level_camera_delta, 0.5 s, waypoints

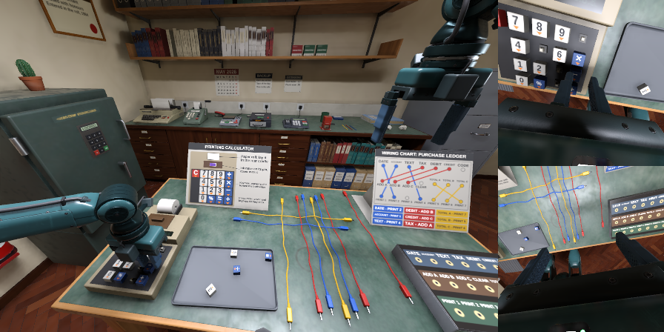R 325 120 321, 0 100 0, 100 0 -7, 110. L -260 440 250, 0 100 1, 99 0 -11, 27. Base. Camera 1319, 0 51 86, 100 0 0

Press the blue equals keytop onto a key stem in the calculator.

R501501501500500500500 L695500532500501499500 B500500500
